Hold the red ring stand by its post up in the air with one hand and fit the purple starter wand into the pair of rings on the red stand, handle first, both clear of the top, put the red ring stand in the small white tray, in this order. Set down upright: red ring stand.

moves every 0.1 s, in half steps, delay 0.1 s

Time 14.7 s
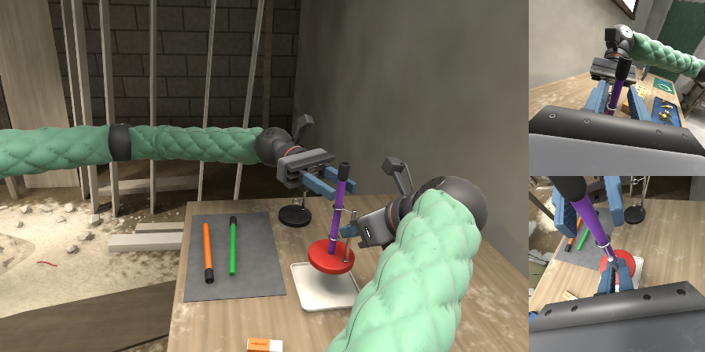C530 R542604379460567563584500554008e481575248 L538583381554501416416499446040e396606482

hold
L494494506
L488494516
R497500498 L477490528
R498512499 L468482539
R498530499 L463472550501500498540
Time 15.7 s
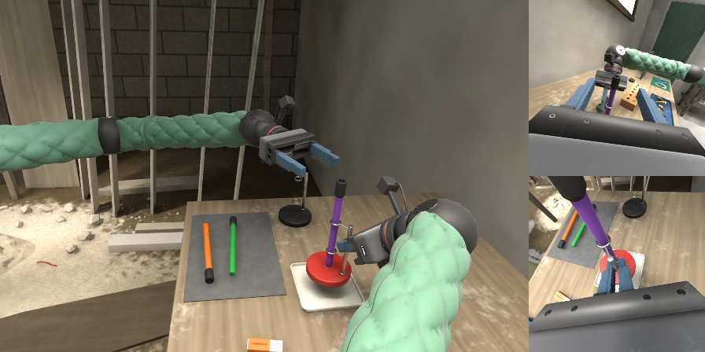C530 R542616380460566563584500554008e480582248 L527576398555502416416500445092e382603492

R498526496 L471472538e485512505
R498516496 L482478521e498518496
R499508494 L491490506
R498504496
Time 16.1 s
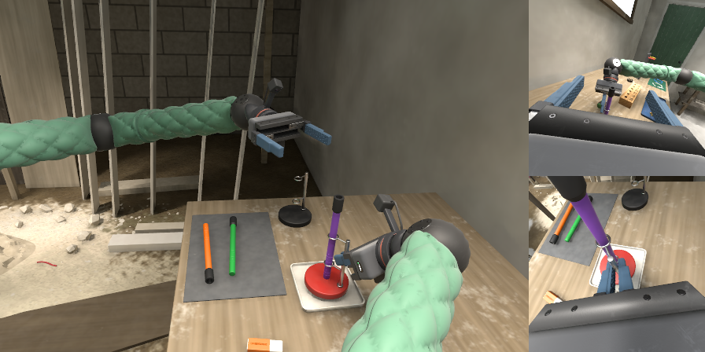C530 R542622380460566563584500554008e480584247 L522572405554502416416500446110e378603494

R499500497
L497496498
hold
hold
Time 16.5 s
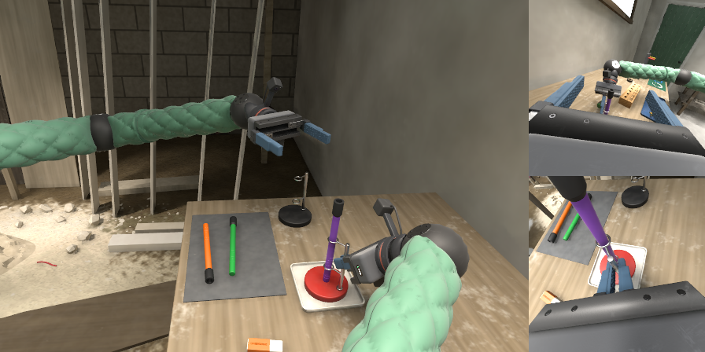C530 R542623380460566563584500554008e480585248 L522572405554502416416500446110e378603494

hold
hold
hold
R497498498501500498516
hold
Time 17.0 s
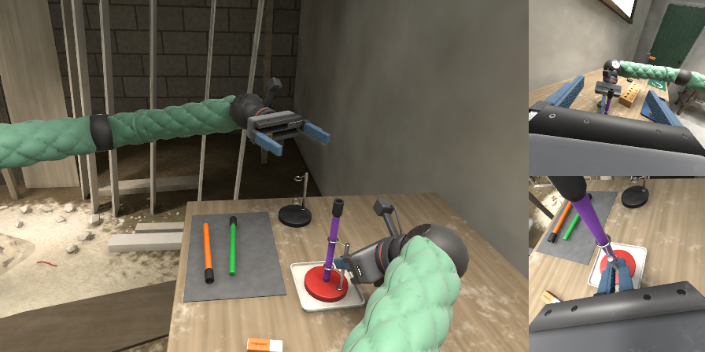C530 R542623380460566563584500554008e480585248 L522572405554502416416500446110e378603494

hold
hold
R503492492
R508480484
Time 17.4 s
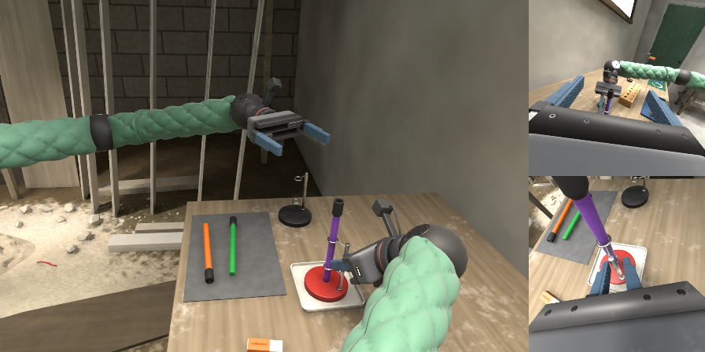C530 R541624379460566563584499554024e480585247 L522572405554502416416500446110e378603494

R517464470
R520450461
R524438456500500500540
R526424455500500500540
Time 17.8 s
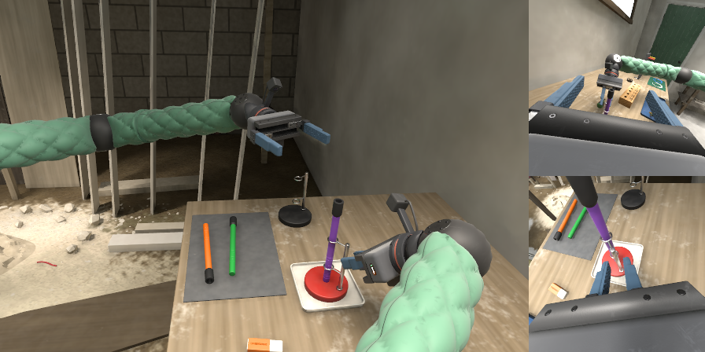C530 R545616373460566564584499554024e480583245 L522572405554502416416500446110e378603494

R526416455500500500540e504466517
R525416454500500500540e502462515
R520426461500498500540e500470522
R516442472500500500536e501480524
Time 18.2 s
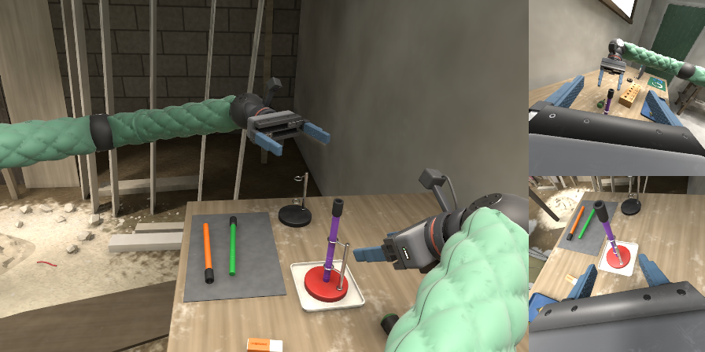C530 R552598363460566563584499554095e480573242 L522572405554502416416500446110e378604494

R509458482
hold
hold
hold
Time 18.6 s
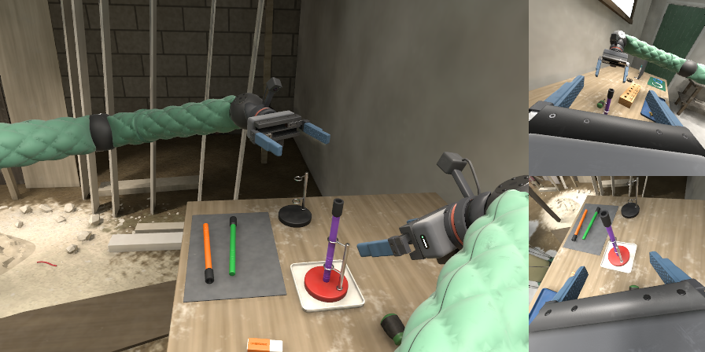C530 R553593361460566563584499554110e480570242 L522572405554502416416500446110e378603494

hold
hold
hold
hold
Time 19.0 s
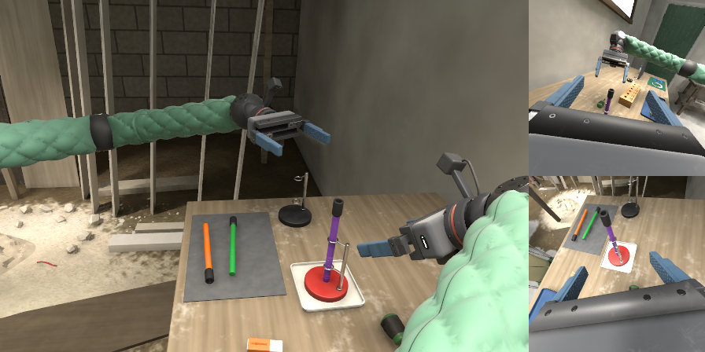C530 R553593361460566563584500554110e480570242 L522572405554502416416500446110e378603494

hold
hold
hold
hold
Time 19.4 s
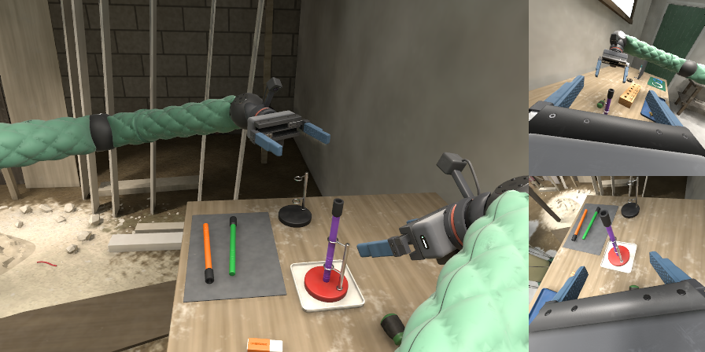C530 R553593361460566563584499554110e480570242 L522572405554502416416500446110e378603494

done
